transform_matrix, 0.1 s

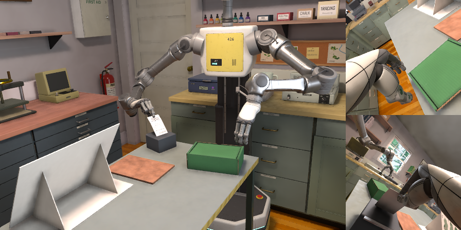R 487 -288 164, 31 70 -65, 27 59 76, 0, tips 17 43 133, 18 55 135, 7 48 68, -11 46 60. L 624 221 160, -15 -7 -99, -98 13 14, 63, tips 12 -11 134, 25 -91 136, 6 -91 135, -12 -92 131. Base. Camera 1818 476 637, -86 -42 -30, -42 91 -5
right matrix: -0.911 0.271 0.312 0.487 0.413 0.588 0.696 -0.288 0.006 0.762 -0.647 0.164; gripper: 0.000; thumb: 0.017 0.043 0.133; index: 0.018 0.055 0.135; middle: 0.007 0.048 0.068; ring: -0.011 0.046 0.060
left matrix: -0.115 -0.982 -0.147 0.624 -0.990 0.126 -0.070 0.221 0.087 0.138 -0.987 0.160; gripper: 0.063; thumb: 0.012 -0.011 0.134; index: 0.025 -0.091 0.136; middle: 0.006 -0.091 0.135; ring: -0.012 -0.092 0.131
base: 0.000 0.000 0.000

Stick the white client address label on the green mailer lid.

right matrix: -0.903 0.277 0.327 0.502 0.429 0.578 0.694 -0.258 0.003 0.768 -0.641 0.193; thumb: 0.018 0.053 0.130; index: 0.020 0.043 0.130; middle: 0.007 0.048 0.069; ring: -0.011 0.046 0.061
left matrix: -0.115 -0.982 -0.148 0.624 -0.990 0.126 -0.070 0.221 0.087 0.138 -0.987 0.160; gripper: 0.047; thumb: 0.014 -0.020 0.134; index: 0.025 -0.081 0.136; middle: 0.006 -0.080 0.135; ring: -0.012 -0.081 0.131
